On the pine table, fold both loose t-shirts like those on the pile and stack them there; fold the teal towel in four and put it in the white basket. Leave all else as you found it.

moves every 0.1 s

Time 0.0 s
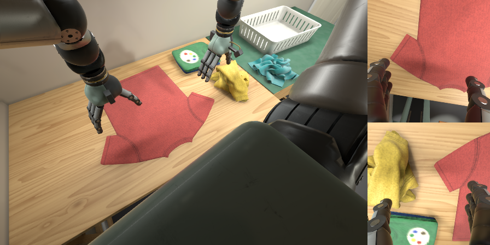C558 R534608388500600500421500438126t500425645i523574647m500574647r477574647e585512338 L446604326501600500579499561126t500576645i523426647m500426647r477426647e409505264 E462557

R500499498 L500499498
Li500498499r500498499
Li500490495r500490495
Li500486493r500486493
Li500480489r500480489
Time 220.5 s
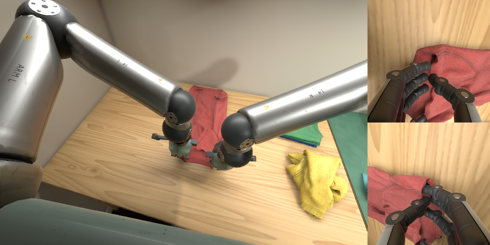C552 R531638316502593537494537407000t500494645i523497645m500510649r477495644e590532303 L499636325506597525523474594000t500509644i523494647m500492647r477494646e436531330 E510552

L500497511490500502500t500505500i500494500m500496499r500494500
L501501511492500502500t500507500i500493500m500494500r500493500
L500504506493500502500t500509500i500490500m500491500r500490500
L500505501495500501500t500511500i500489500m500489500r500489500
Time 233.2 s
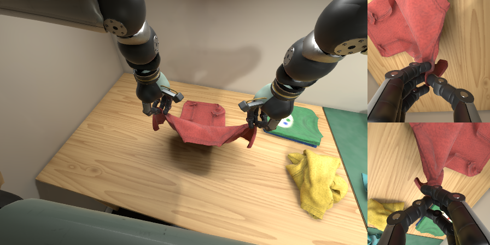C552 R556593324503599517472484595000t500498643i523496644m500509649r477495644e613501271 L479593337503599516442515420000t500506643i523495645m500489647r477496645e407503311 E510552

Rt500506497
R500499499 L500499499
hold
Rt500496502i500508503m500494498r500509503
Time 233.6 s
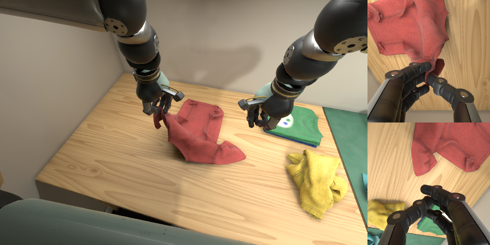C552 R556592324503598517473484595000t500498643i523496644m500510649r477495644e612501271 L479593337503598517443516419000t500506643i523495645m500489647r477496645e407502310 E510552

hold
Rt500497501i500507502r500508502
hold
hold
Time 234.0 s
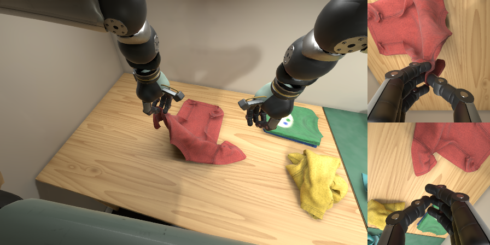C552 R556592324503598517473484595000t500495645i523503647m500509649r477503647e612501271 L479593337503598517443516419000t500506643i523495645m500489647r477496645e407502310 E510552

Rt500501500m500495498
Rr500499500
Ri500499500
hold
Rr500500499
Ri500501500r500501500
Ri500501500r500501500
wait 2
Rt500500499
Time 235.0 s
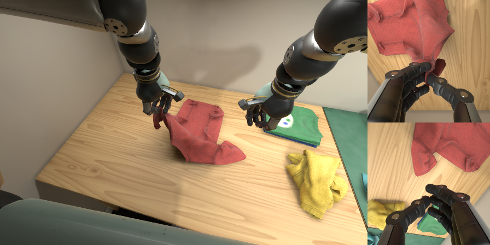C552 R556592324503598517473484595000t500494644i523504647m500509649r477504646e612501271 L479593337503598517443516419000t500506643i523495645m500489647r477496645e407502310 E510552

hold
Ri500499500
Rt500501500r500499500
Rt500502500
hold
hold
Rt500501500
Rt500500499m500496498r500501500
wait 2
Rt500502500m500495498r500499500
Rt500502500
Rm500495498
Rm500496498
Rt500501500r500501500
hold
Rt500500499
hold
Rt500501499
Rt500502499i500499499m500495498r500499500
hold
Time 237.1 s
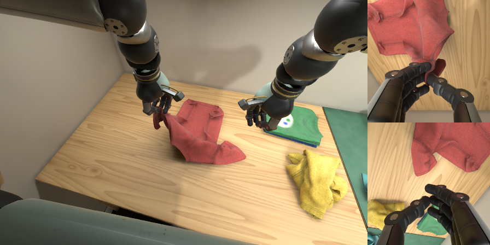C552 R556592324503598517473484595000t500494644i523502646m500508648r477503646e612501271 L479593337503598517443516419000t500506643i523495645m500489647r477496645e407502310 E510552

R497503498500501500500i500500499m500496498
R492509497499502501500t500498500i500504500m500499498r500503500
R487514497497502501500t500496501i500505501m500500499r500505500
R485516497497503501500t500491501i500509501m500505499r500509500
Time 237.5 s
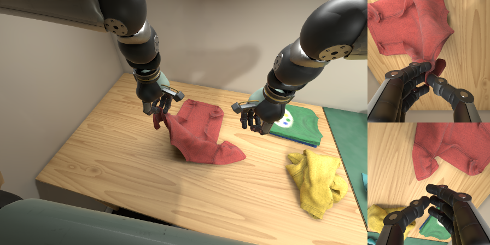C552 R552597323502599514476487596000t500492644i523506646m500509647r477506646e610503275 L479592337503598517443516419000t500506643i523495645m500489647r477496645e407502310 E510552

R484517496497503501500t500495501i500504501m500501500r500504501
R483518495497503501500t500494500i500506500m500504499r500506500
R482519495497503501500t500497500i500503500m500502500r500503500
R481520495497503501500t500495500i500506500m500505500r500506500e482508519
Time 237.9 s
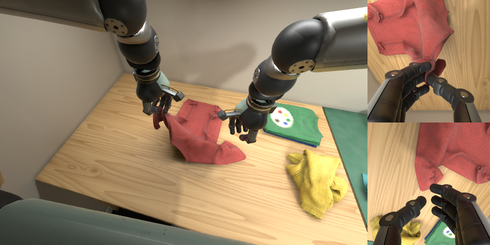C552 R544606321502600509481491598008t500486645i523511646m500512647r477511646e605506283 L479593337503598517443516419000t500506643i523495645m500489647r477496645e407502310 E510552

R480521496496504501500t500498500i500503500m500502500r500503500
R481522496496504501500t500495500i500505500m500504500r500505500
R482523497497504501500t500498500i500502500m500502500r500502500
R484525497496504501500t500495500i500505500m500505500r500505500
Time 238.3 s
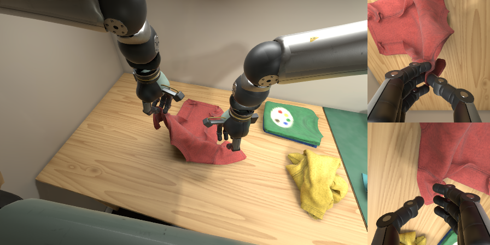C552 R536616320501600503487497599016t500483645i523516646m500516647r477516646e598511291 L479593337503598517443516419000t500506643i523495645m500489647r477496645e408502310 E510552

R486525498497503501500t500498500i500502500m500503500r500502500
R488525500498502501500t500495500i500505500m500505500r500505500e487516514
R490525501t500492500i500507500m500507500r500507500e487516513
R492525500t500489500i500510500m500510500r500510500e490515511
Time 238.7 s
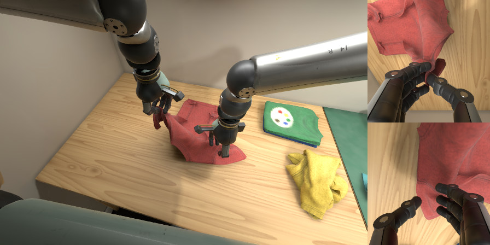C552 R531628321500600500490500599027t500477645i523522646m500522647r477522646e592519298 L479592337503598517443516419000t500506643i523495645m500489647r477496645e408502310 E510552

R494524499t500489500i500511500m500510500r500511500
R497523499
R499522499
R500521499
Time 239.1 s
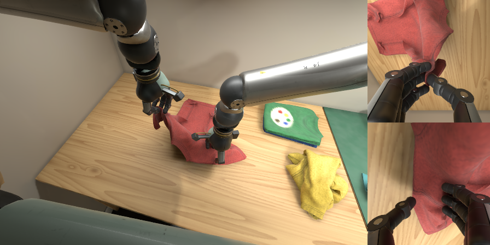C552 R529638321500600500490500599045t500468645i523531647m500530647r477531646e589525301 L479592337503598517443516419000t500506643i523495645m500489647r477496645e408502310 E510552

R500515499
R500507499
hold
Rm500501500
hold
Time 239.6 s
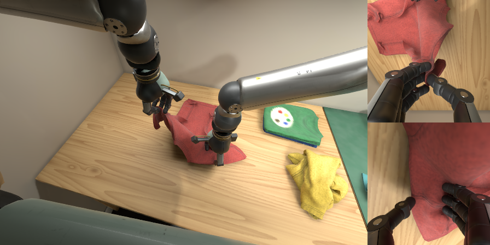C552 R529641321500600500490500599046t500468645i523531646m500531647r477531646e589529303 L479592337503598517443516419000t500506643i523495645m500489647r477496645e408502310 E510552

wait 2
R501500499
R501501499
hold
R500501499m500501500
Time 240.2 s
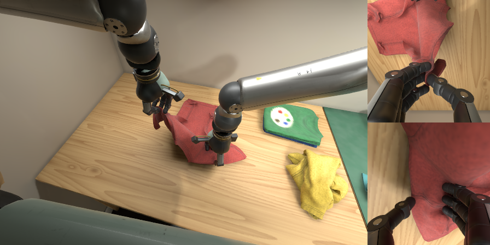C552 R529641321500600500489500599046t500468645i523531646m500531647r477531646e589529302 L479592337503598517443516419000t500506643i523495645m500489647r477496645e408502310 E510552

R500502499
hold
Ri500499501
hold
R501502499
hold
Rm500502500
hold
Ri500501500
Rm500502501
Rr500500501
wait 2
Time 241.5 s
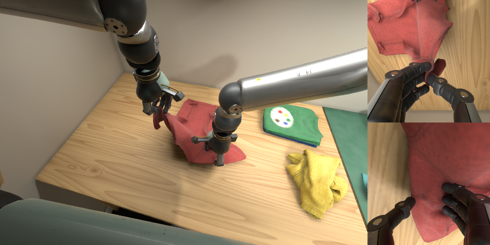C552 R529642321500600501489499599046t500467645i523531647m500531646r477531647e589529303 L479592337503598517443516419000t500506643i523495645m500489647r477496645e408502310 E510552

Rm500502501r500499500
R501502498502499500500
R501503498506499500500i500500499
R500502498507500501500m500503501
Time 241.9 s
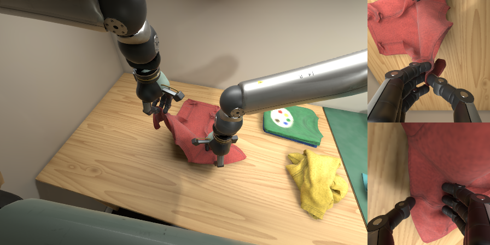C552 R530642321499600507489493599045t500467645i523531646m500530646r477531647e590529302 L479592337503598517443516419000t500506643i523495645m500489647r477496645e408502310 E510552

Ri500501500
Rt500501500m500501500r500499499
R500501501t500505499i500498500m500497499r500496499
R500502502t500510498i500495500m500495499r500494499
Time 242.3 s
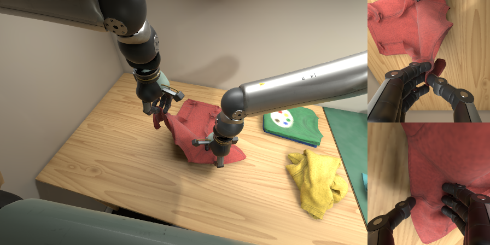C552 R529642321499600508489491599042t500469645i523530646m500529646r477529646e590529302 L479592337503598517443516419000t500506643i523495645m500489647r477496645e408502310 E510552

R500501502t500512497i500494499m500494499r500493499
R500501501t500511497i500494499m500494499r500494499
R500501501t500509498i500494499m500494500r500494499
R500501501i500495500m500495500r500495499
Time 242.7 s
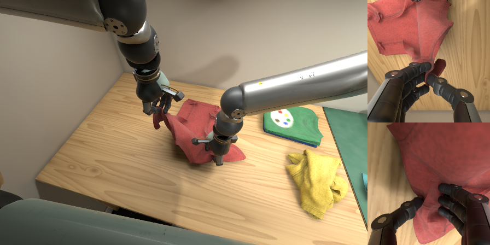C552 R529643322499600509489491599024t500481642i523524645m500523645r477522645e590530302 L479592337503598517443516419000t500506643i523495645m500489647r477496645e408502310 E510552

R500501501t500505500i500495500m500495500r500495500
R500501500t500504500i500495500m500495500r500495500
R500502500t500504500r500496500
R500502501t500504500i500496500m500496500r500496500
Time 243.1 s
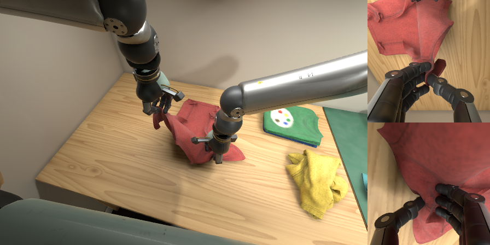C552 R529643324499600509489491599016t500485642i523519645m500519645r477517645e590530302 L479592337503598517443516419000t500506643i523495645m500489647r477496645e408502310 E510552

R500501501t500504499i500496500m500496500r500496499
R500501501t500504499i500496500m500496500r500496500
R500502501t500504499i500496500m500496500r500496500
R500502500t500504499
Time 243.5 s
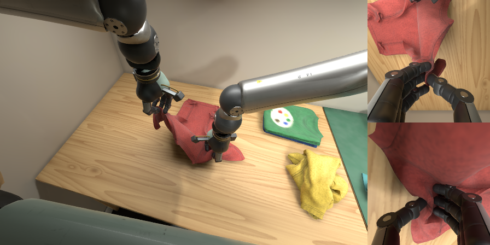C552 R529643325499600509489491599010t500488641i523516645m500515644r477514645e590530303 L479592337503598517443516419000t500506643i523495645m500489647r477496645e408502310 E510552

R500501500i500497500m500497501r500497500
R500501501t500504499m500497500r500497499
R500502501i500497500m500497500
R500502501m500497500r500497500
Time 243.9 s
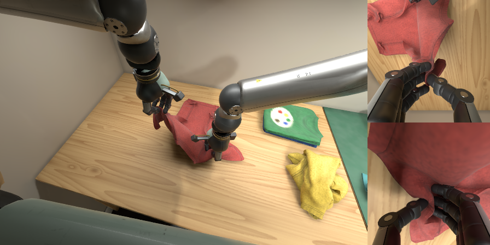C552 R529643326499600508489491599005t500490641i523513645m500512644r477511645e589530303 L479592337503598517443516419000t500506643i523495645m500489647r477496645e408502310 E510552

R500501502t500503500i500498500r500498500
Rr500498500
Rt500504499i500498500m500498500
Rt500505499m500498500r500498500
hold
Ri500498500m500497500r500498500
hold
Rt500505498i500498500r500497499
Rt500506498m500496499
Ri500498500
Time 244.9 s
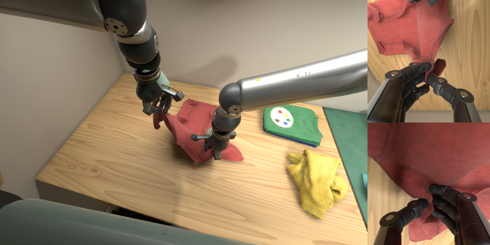C552 R529642326499600508489492599002t500491642i523509645m500511645r477508645e589530303 L479592337503598517443516419000t500506643i523495645m500489647r477496645e408502310 E510552

hold
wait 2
R501494500499500499500
R502487500498500499500
R502483499497500500500t500506498m500495499r500498500
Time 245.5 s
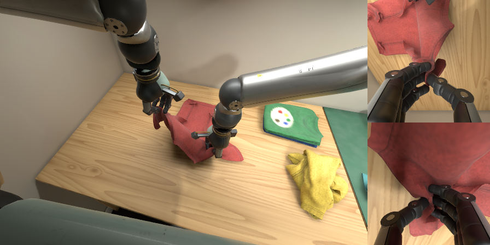C552 R529640326500600507489493599002t500492642i523509645m500511646r477508645e589528302 L479592337503598517443516419000t500506643i523495645m500489647r477496645e408502310 E510552

R503481498497500500500i500498500
R503479499497500499500r500498500
R503479499497500499500t500506497i500498499m500494498r500497499
R504479499m500493498e501487495
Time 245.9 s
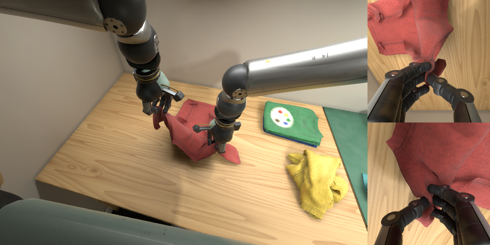C552 R531630326500600502489498599002t500492642i523507645m500512646r477506645e590523300 L479592337503598517443516419000t500506643i523495645m500489647r477496645e408502310 E510552

R505479499499500500500e504485493
R507478498500499499500i500499500
R509478498501499499500
R510478498503499499500
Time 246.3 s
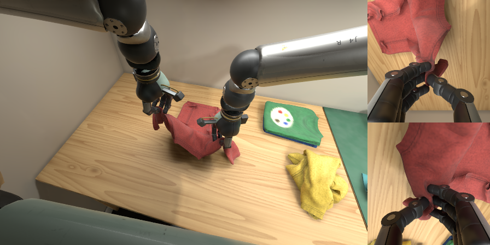C552 R534621326501600503488497599002t500492642i523507645m500512646r477506645e593517296 L479592337503598517443516419000t500506643i523495645m500489647r477496645e408502310 E510552

R511478498503499499500
R513477498503499499500
R514477498503499500500
R514478498503499500500e512486485
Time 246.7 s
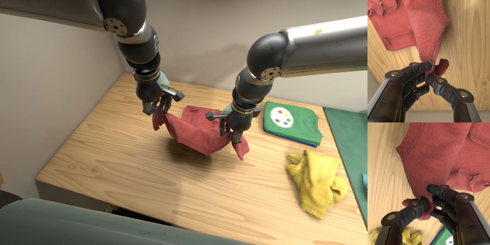C552 R540611325502600508486492599002t500492642i523506645m500512646r477506645e599511290 L479592337503598517443516419000t500506643i523495645m500489647r477496645e408502310 E510552

R514480498502499499500
R514480498502498499500
R514481498503498499500t500506498
R513481498503499499500
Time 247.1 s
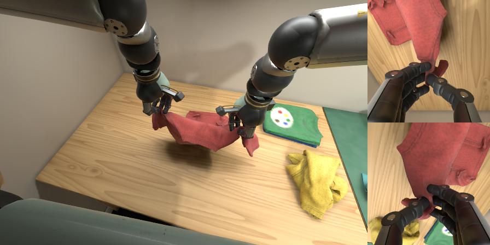C552 R546603325503599512484488598002t500492643i523506645m500512647r477505645e604506284 L479593337503598517443516419000t500506643i523495645m500489647r477496645e408502310 E510552

R512482498502499499500
R512484498502499499500i500499500r500498500
R511485498502499500500t500507497m500492497
R510485498502500500500
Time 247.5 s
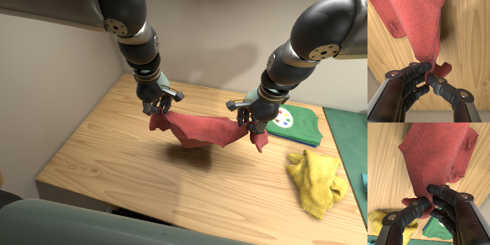C552 R551596324503599515482485597002t500493643i523506645m500512647r477505645e609504278 L479593337503598517443516419000t500506643i523495645m500489647r477496645e407502310 E510552

R509485498502500499500i500498499r500498499
R505490499
Rr500498499
Ri500499500
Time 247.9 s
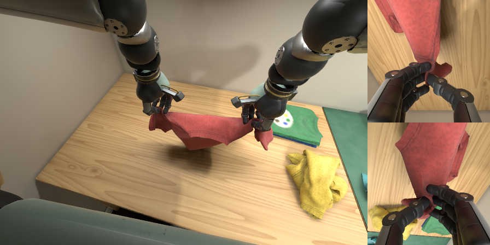C552 R553593324504598517482484597002t500493643i523505644m500512647r477504645e610502275 L479593337503598517443516419000t500506643i523495645m500489647r477496645e407502311 E510552

hold
hold
hold
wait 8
R501491504504500500500e500495494 L500491504503499499500
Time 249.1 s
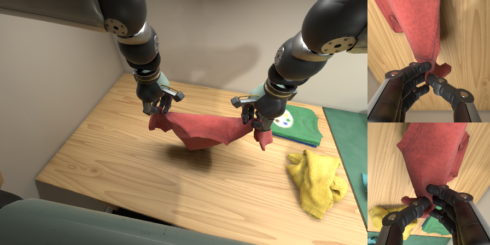C552 R553593325504598517482484597002t500493643i523505645m500512647r477504645e610502275 L479592337503598518443516419000t500506643i523495645m500489647r477496645e407502310 E510552

R502482508507500500500e500491490 L501482508506498498500e498492492
R503478509508500499500 L502478509508498498500e499485488
R504477510508501499500 L502477510508498498500e501482486
R503477511509501499500 L502477512508498498500e500486488
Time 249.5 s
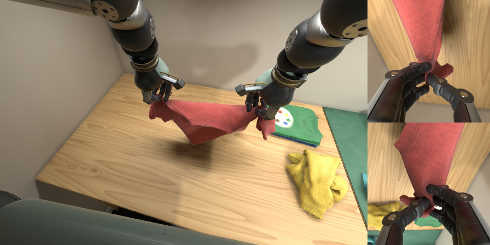C552 R554583330505595529483472594001t500493643i523505645m500512647r477504645e611498270 L480583343506596529447527420000t500506643i523495645m500489647r477496645e407496305 E510552

R503476512509501499500e498488489 L502477513509497497500e499491491
R504475513510501499500e495484486 L502476513510497497500
R503474514510500499500m500491497e497486487 L502474513510498497500
R504473513510500498500e498491490 L502473513510498497500
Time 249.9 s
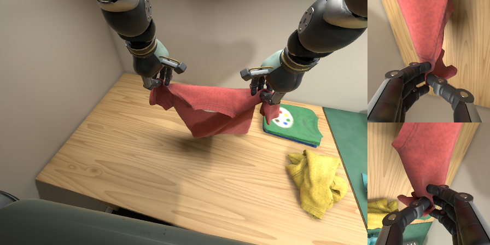C552 R556572336507590543482459590001t500493643i523505645m500512647r477504645e610493265 L481572349509590543451541423000t500506643i523495645m500489647r477496645e406493301 E510552

R504471515511501498500e499493491 L502471515511497497500
R504471515512501499500e500495492 L503471516511497498500
R504471515512501499500e500495492 L503471516511497498500
R504470516510501499500e498495494 L503470516510498497500
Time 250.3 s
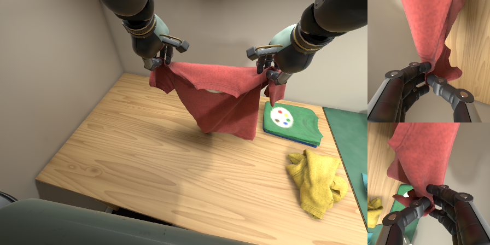C552 R558559344509582557483445582001t500494643i523505645m500512647r477504645e609489260 L483559357510582557456555429000t500506643i523495645m500489647r477496645e406489298 E510552

R503469517509501499500e497495496 L502469516508499497500
R503469517508501499500e497495497 L501470517508499498500
R503470517508501499500e496495497 L501470517508499498500
R503471516508501500500e496496498 L502471516507499498500
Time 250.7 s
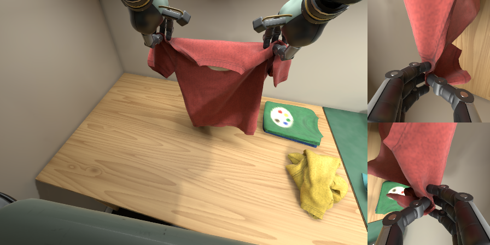C552 R559548351511575565483437576001t500494643i523505645m500512647r477504645e608487258 L484548364512575565459563434000t500506643i523495645m500489647r477496645e406487295 E510552

R503471515507501500500e496496498 L502471515507499498500
R503472514507500499500e496496499 L502473515507499499500
R503474514507501499500e496497500 L502473515507499499500
R502475514507501500500e496497501 L502475514507499498500
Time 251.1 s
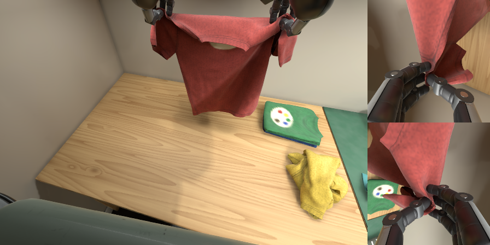C552 R561534359512567573484429568001t500494643i523505645m500513647r477504644e606485257 L485534373512567573462571441000t500506643i523495645m500489647r477496645e408485293 E510552

R502476513507500500500e496497501 L501477512506500498500
R502477512506500499500e496498502 L501477512506500498500
R502478511506501499500e498501505 L502478511506499499500
R502479511506501500500 L501479511506499499500
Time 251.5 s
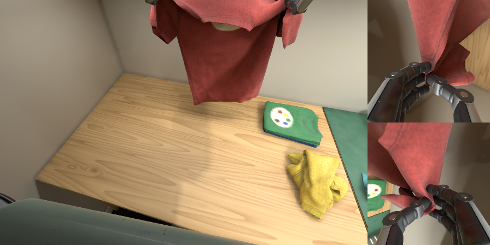C552 R562524365513560579484423562001t500494642i523505645m500513647r477504644e605485258 L486525379513560579464577447000t500506643i523495645m500489647r477496645e409484293 E510552

R502481510505500500500r500499500 L501481510505500499500
R501488506503500500500 L501488506503500499500
hold
hold
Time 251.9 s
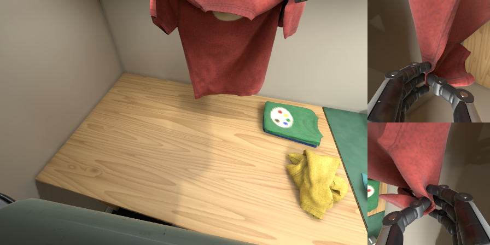C552 R562520368513557581484421559001t500494642i523505645m500513647r477503645e604484258 L486521381514558581465579450000t500506643i523495645m500489647r477496645e410483293 E510552

hold
hold
hold
hold
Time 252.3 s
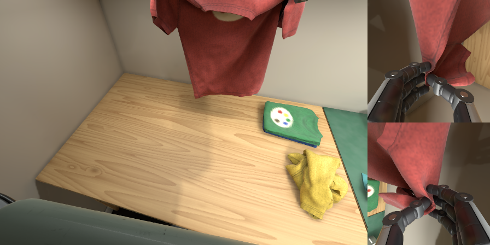C552 R562520368513557581484421559001t500494642i523505645m500513647r477503645e604484258 L486521381514557581465579450000t500506643i523495645m500489647r477496645e410483293 E510552

hold
hold
hold
hold
